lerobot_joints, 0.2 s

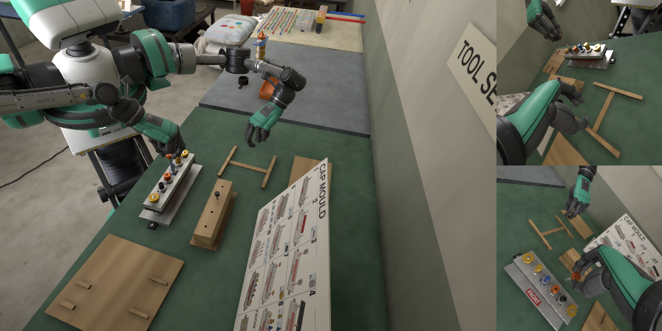R joints 124 30 -99 118 91 -51 35, 395 80 193, 0 1 -100, 53 84 1, 14, tips 14 31 124, 24 59 126, 6 60 126, -10 43 56, -22 41 51. L joints 59 77 -40 92 119 -94 -74, 435 367 134, -1 0 -100, 0 100 0, 31, tips 15 -24 125, 24 -70 126, 7 -70 126, -10 -40 66, -21 -39 60. Torso joints 232. Base. Camera 968 -104 702, -56 46 -70, 60 80 4
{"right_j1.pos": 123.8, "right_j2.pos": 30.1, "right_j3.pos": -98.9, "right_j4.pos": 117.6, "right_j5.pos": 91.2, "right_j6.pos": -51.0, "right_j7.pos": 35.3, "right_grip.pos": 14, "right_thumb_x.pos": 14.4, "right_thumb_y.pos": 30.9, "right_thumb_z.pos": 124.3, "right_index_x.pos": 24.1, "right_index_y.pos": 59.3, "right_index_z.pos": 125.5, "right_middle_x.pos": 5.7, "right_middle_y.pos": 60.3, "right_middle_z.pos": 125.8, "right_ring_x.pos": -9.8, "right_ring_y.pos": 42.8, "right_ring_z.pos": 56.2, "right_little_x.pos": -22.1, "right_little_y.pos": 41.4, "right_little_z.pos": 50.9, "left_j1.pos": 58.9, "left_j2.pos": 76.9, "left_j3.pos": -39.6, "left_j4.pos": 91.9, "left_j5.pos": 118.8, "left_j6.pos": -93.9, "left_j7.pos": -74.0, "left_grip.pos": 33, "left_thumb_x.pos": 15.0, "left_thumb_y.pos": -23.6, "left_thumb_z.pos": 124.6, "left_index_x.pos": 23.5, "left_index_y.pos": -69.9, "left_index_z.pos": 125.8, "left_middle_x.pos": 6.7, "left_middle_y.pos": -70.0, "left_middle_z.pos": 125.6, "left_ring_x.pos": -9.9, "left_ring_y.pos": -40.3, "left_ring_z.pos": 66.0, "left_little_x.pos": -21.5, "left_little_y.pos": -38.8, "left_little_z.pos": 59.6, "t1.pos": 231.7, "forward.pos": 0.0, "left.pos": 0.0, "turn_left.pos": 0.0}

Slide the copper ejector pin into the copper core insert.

{"right_j1.pos": 124.2, "right_j2.pos": 30.4, "right_j3.pos": -99.1, "right_j4.pos": 118.5, "right_j5.pos": 90.6, "right_j6.pos": -51.2, "right_j7.pos": 35.9, "right_grip.pos": 0, "right_thumb_x.pos": 15.5, "right_thumb_y.pos": 39.9, "right_thumb_z.pos": 121.8, "right_index_x.pos": 23.2, "right_index_y.pos": 54.7, "right_index_z.pos": 123.9, "right_middle_x.pos": 5.6, "right_middle_y.pos": 56.1, "right_middle_z.pos": 124.5, "right_ring_x.pos": -9.9, "right_ring_y.pos": 42.1, "right_ring_z.pos": 56.9, "right_little_x.pos": -21.7, "right_little_y.pos": 41.4, "right_little_z.pos": 51.3, "left_j1.pos": 58.9, "left_j2.pos": 77.0, "left_j3.pos": -39.6, "left_j4.pos": 91.9, "left_j5.pos": 118.8, "left_j6.pos": -93.9, "left_j7.pos": -74.0, "left_grip.pos": 33, "left_thumb_x.pos": 15.2, "left_thumb_y.pos": -23.6, "left_thumb_z.pos": 124.6, "left_index_x.pos": 23.5, "left_index_y.pos": -69.9, "left_index_z.pos": 125.8, "left_middle_x.pos": 6.7, "left_middle_y.pos": -70.6, "left_middle_z.pos": 125.6, "left_ring_x.pos": -9.9, "left_ring_y.pos": -40.3, "left_ring_z.pos": 66.0, "left_little_x.pos": -20.9, "left_little_y.pos": -39.0, "left_little_z.pos": 58.9, "t1.pos": 231.7, "forward.pos": 0.0, "left.pos": 0.0, "turn_left.pos": 0.0}
